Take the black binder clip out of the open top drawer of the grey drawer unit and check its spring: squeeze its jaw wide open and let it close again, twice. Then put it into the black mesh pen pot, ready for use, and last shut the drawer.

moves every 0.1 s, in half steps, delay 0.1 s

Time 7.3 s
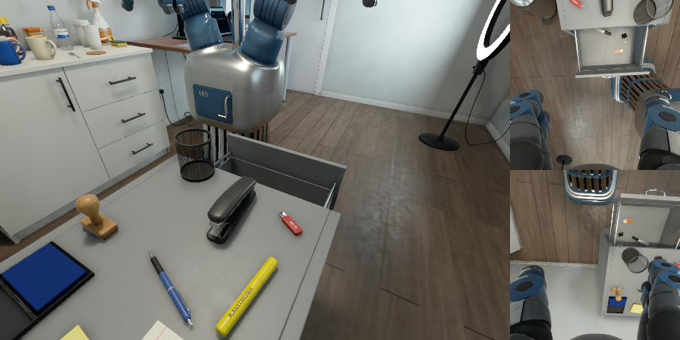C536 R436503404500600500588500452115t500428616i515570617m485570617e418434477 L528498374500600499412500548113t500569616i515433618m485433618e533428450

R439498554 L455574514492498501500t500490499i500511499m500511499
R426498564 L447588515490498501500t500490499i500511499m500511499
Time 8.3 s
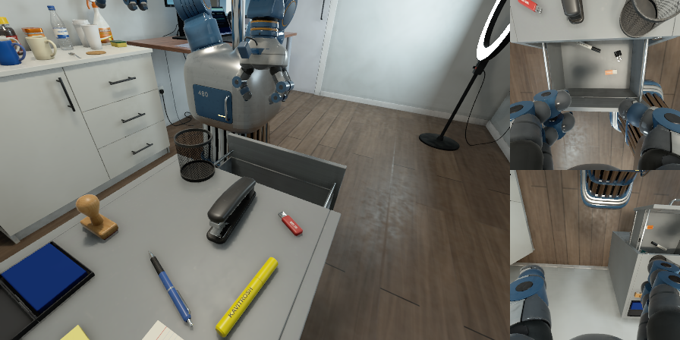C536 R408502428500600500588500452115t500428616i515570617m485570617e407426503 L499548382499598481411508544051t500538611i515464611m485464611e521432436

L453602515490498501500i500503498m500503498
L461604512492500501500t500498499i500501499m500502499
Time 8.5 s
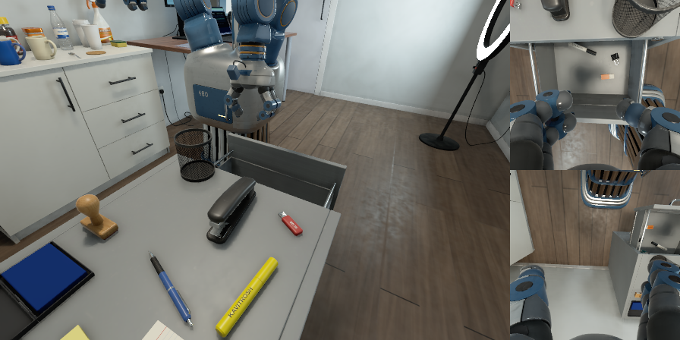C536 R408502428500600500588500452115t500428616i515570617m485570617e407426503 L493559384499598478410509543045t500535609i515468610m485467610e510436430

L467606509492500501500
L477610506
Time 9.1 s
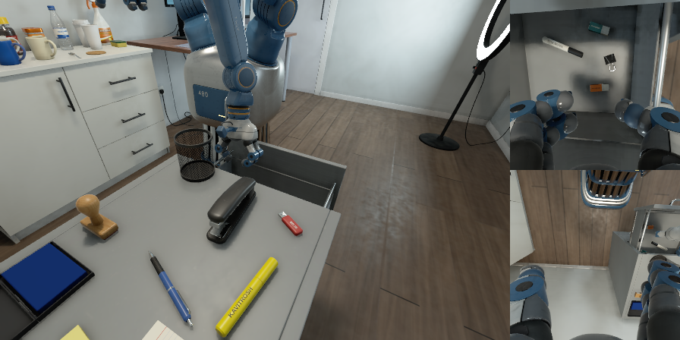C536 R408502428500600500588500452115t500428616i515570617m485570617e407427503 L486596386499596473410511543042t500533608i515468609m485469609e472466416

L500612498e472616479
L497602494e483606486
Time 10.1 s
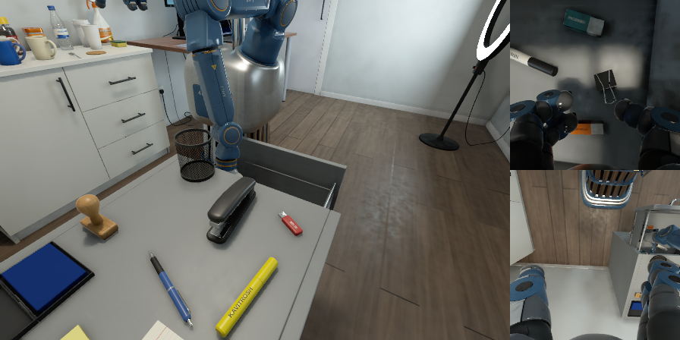C536 R408502428500600500588500452115t500428616i515570617m485570617e407426503 L477628377499596473410511543042t500533608i515468609m485469609e466501410

hold
hold
L493514495
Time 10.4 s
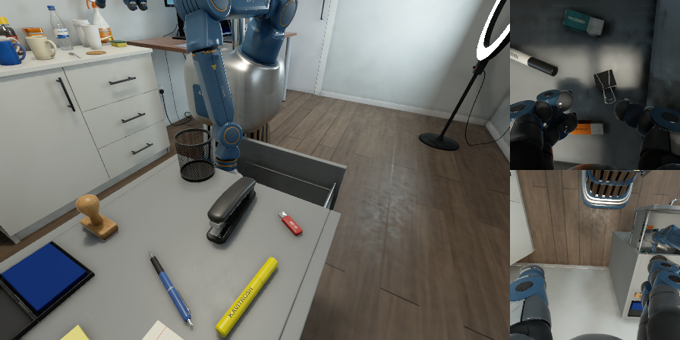C536 R408502428500600500588500452115t500428616i515570617m485570617e407426503 L477628377499596473410511543042t500533608i515468609m485469609e466501410

L485530487500498500500
L483538486
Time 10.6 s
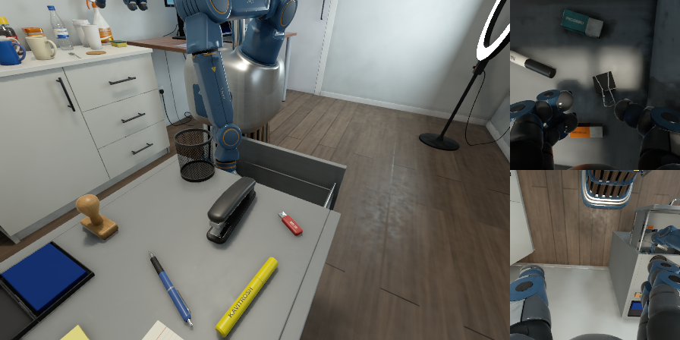C536 R408502428500600500588500452115t500428616i515570617m485570617e407426503 L476630376498596473410511543042t500533608i515468609m485469609e466502410

L485536487
L489530493
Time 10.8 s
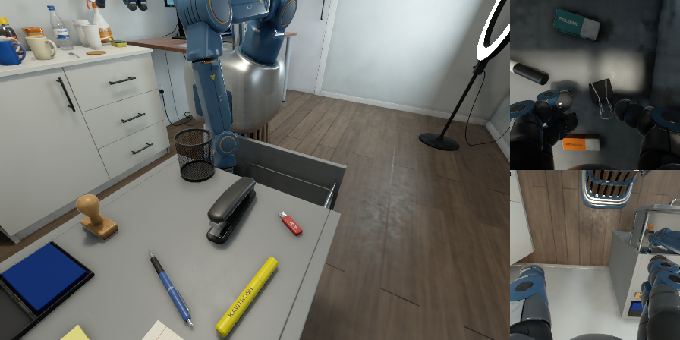C536 R408502428500600500588500452115t500428616i515570617m485570617e407426503 L474634374499596473410511542042t500533608i515468609m485469609e467506409

L493526495
L493524495
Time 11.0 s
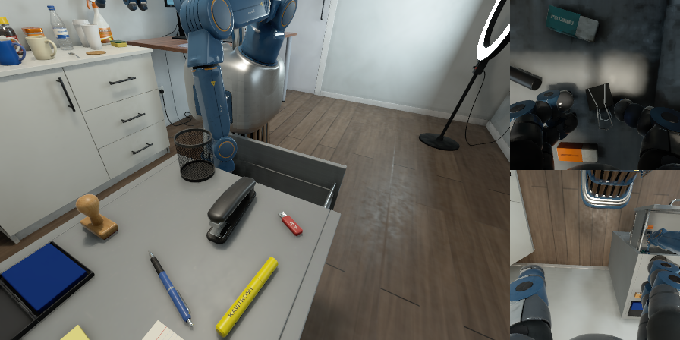C536 R408502428500600500588500452115t500428616i515570617m485570617e407426503 L474637373499596473410511542042t500532608i515468609m485469609e468510409

L496522496
hold
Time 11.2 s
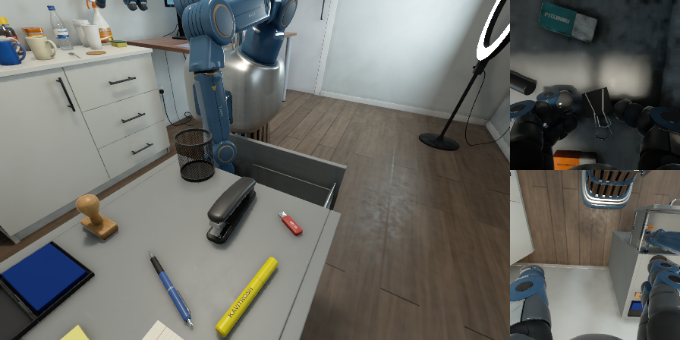C536 R408502428500600500588500452115t500428616i515570617m485570617e407426503 L473640373499596473410510542041t500532608i515468609m485469609e469513409

L498508500t500498501i500503500m500503500
Lt500493501i500508500m500508500
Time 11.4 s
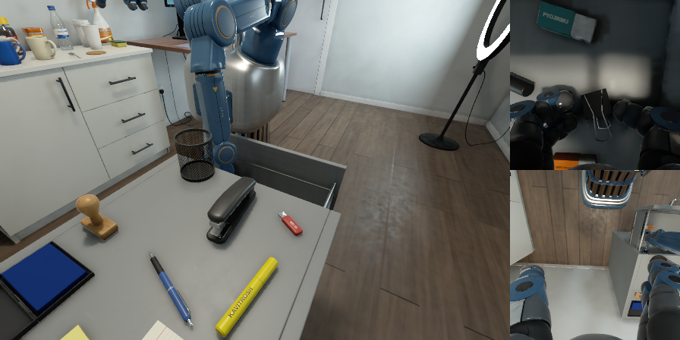C536 R408502429500600500588500452115t500428616i515570617m485570617e407426503 L473640373498596473410510542040t500531607i515468609m485469609e469513408

Lt500490501i500512500m500511500
Lt500499500i500502499m500502499
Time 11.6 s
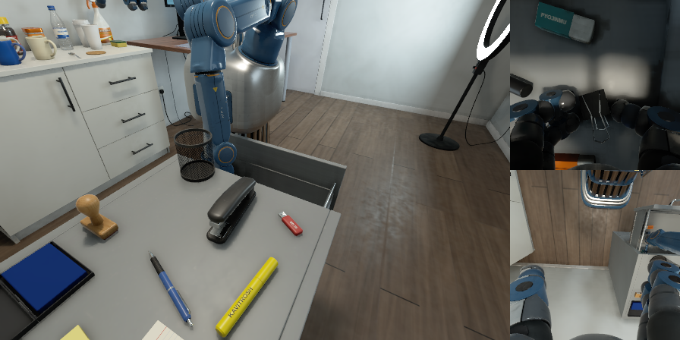C536 R408502428500600500588500452115t500428616i515570617m485570617e407426503 L472640373497596473410509542032t500527607i515472610m485472610e470513408

Lt500497498i500504498m500504498
Lt500495497i500504497m500505497
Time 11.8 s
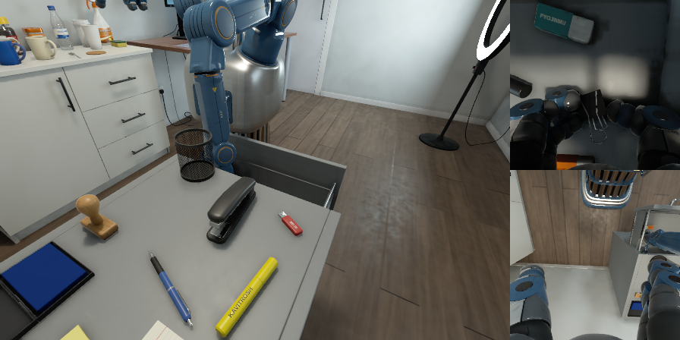C536 R408502428500600500588500452115t500428616i515570617m485570617e407426503 L472640373498596473410510542027t500525607i515475609m485475609e469514409

hold
L502502502i500504499m501506498
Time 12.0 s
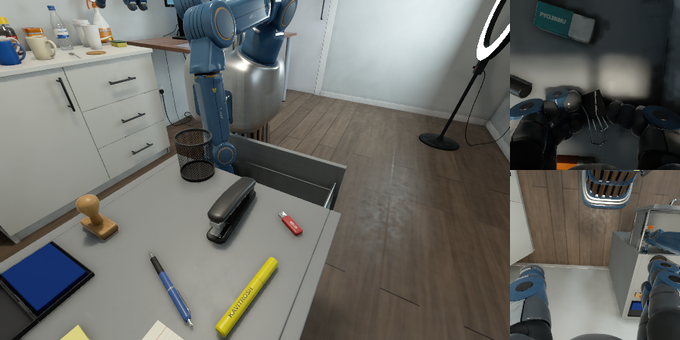C536 R408502428500600500588500452115t500428616i515570617m485570617e407427503 L473641373498596473410510542024t500523605i515478608m484475609e469514409

Lt500496499
Lm501507497
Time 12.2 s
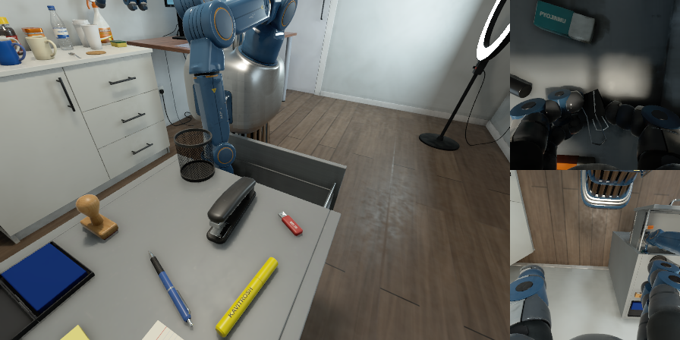C536 R408502428500600500588500452115t500428616i515570617m485570617e407427503 L473641373499596473410510542022t500522605i515480607m484475609e469514409

Lt500496499i500502500
L502500502m500503499
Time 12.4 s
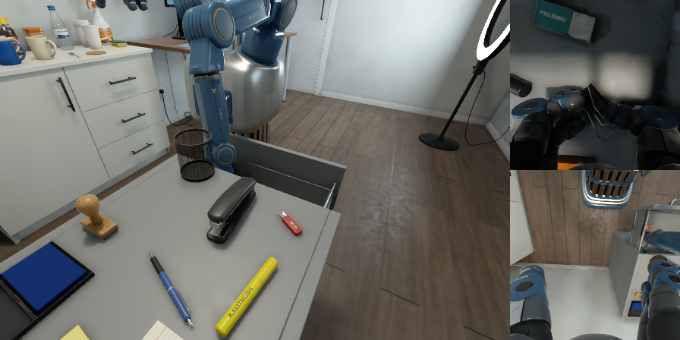C536 R408502428500600500588500452115t500428616i515570617m485570617e407427503 L473641373499596473410511542017t500520605i516481607m485479607e469514409

L509500505
L517500508m500503499
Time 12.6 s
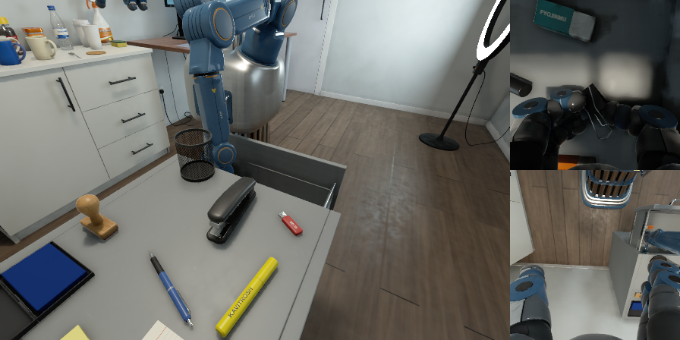C536 R408502428500600500588500452115t500428616i515570617m485570617e407426503 L473641373499596473410511542016t500519605i516481607m485480608e468514409

L521500510t500497499i499502500m500504499
L519500508m500503499
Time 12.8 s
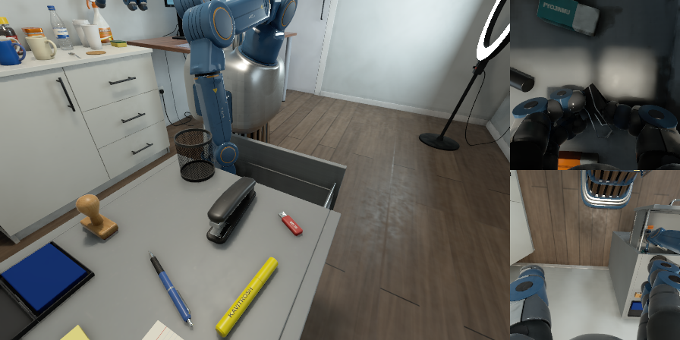C536 R408502428500600500588500452115t500428616i515570617m485570617e407426503 L475641374499596473410511542016t500519605i516481607m485480608e468514409

L511500505t500499500i499500500m500501500
Lt500501500i500499500m500499500
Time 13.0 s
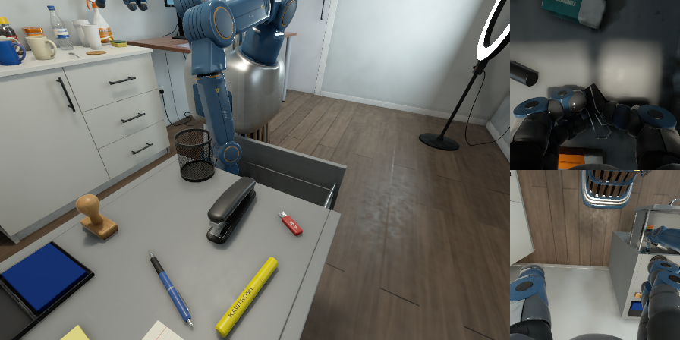C536 R408502428500600500588500452115t500428616i515570617m485570617e407426503 L477641375499596473410511542015t500519605i516482607m485480608e469514409

L502500502t500502500i500497500m500498499
Lt500503500i500497500m500497499
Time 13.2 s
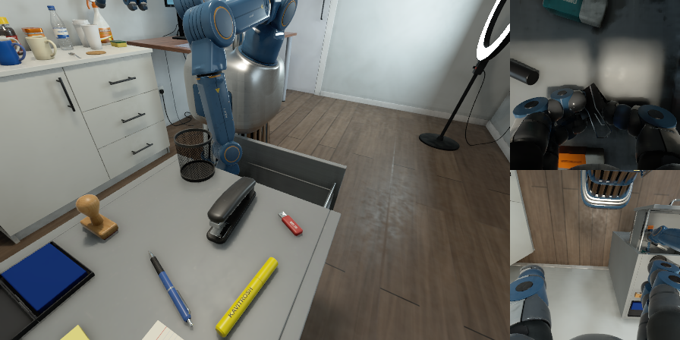C536 R408502428500600500588500452115t500428616i515570617m485570617e407426503 L477641375499596473410511542016t500519605i516482606m485479608e469514409

Lt500504500i500496500m500497499
Lt500508501i500493501m500494501
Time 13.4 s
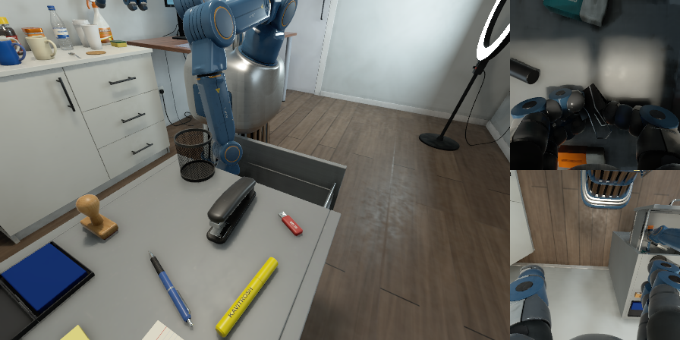C536 R408502428500600500588500452115t500428616i515570617m485570617e407426503 L477641375499596473410511542019t500521605i516480606m485478608e469514409

Lt500513502i499491502m500492501
Lt500514502i499491502
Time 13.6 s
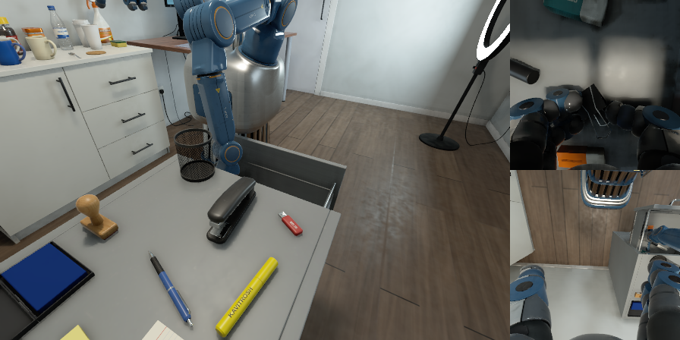C536 R408502428500600500588500452115t500428616i515570617m485570617e407426503 L477641375499596473410511542026t500524605i516477607m485475608e469514409

Lt500513503i499494502m500495501
Lt500511503i500496501
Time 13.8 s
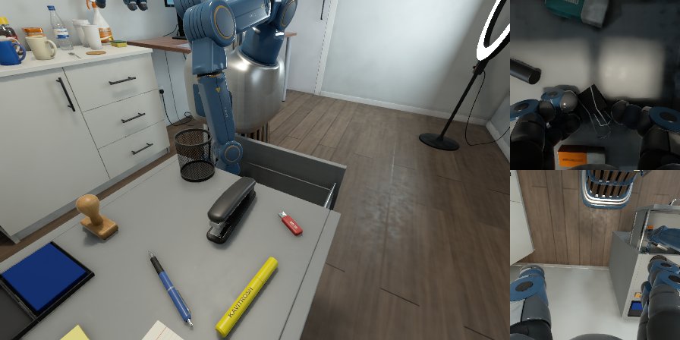C536 R408502428500600500588500452115t500428616i515570617m485570617e407426503 L477640375499596473410511542036t500530605i515472608m485471608e469514409

Lt500509503m500498501
Lt500508504
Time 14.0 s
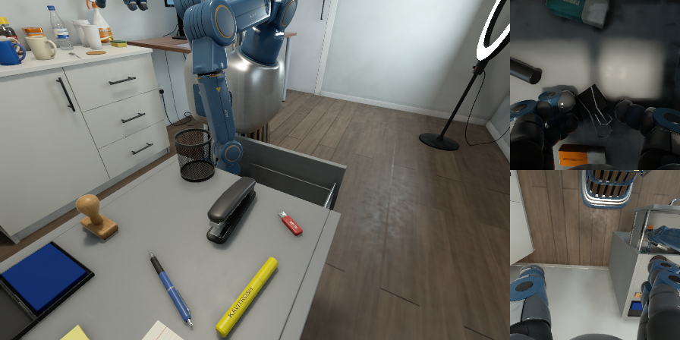C536 R408502428500600500588500452115t500428616i515570617m485570617e407426503 L477640375499596473410510542041t500533606i515470609m485470609e469513409

L498498502500492500500
L498490502500484500500t500507504
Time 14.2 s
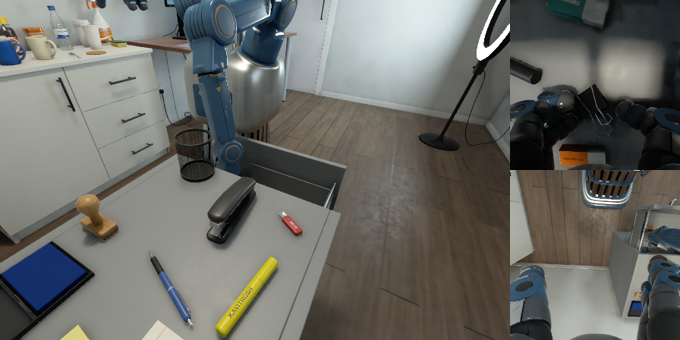C536 R408502428500600500588500452115t500428616i515570617m485570617e407426503 L477640375499596473409510541043t500535607i515469609m485469609e470513408

L498490498500476498500t500505503
L499492494500472498500t500499501
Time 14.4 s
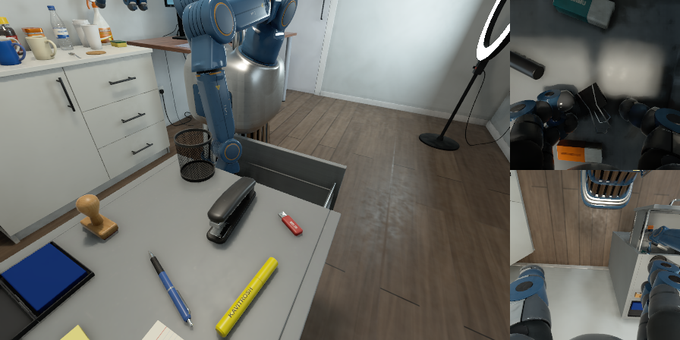C536 R408502428500600500588500452115t500428616i515570617m485570617e407427503 L477639375501596473407510535048t500539609i515469609m485469609e469512409

L499492494500470500500t500494499
L499492494500468500500t500494498
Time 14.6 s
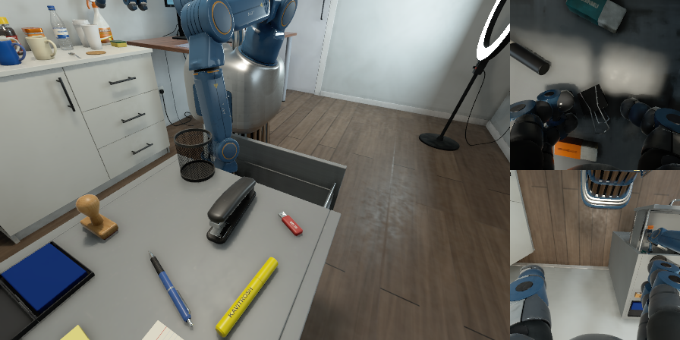C536 R408502428500600500588500452115t500428616i515570617m485570617e407427503 L477638374504596474403511524048t500539610i515469609m485469609e468512409

L501494494500472500500t500495498
L502498496498478500500
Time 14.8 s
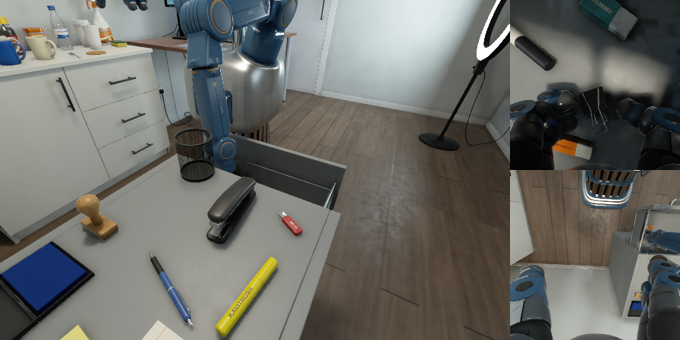C536 R408502428500600500588500452115t500428616i515570617m485570617e407426503 L477637374507596474401510512044t500535609i515469609m485469609e467511409

L500498498498488500500
hold
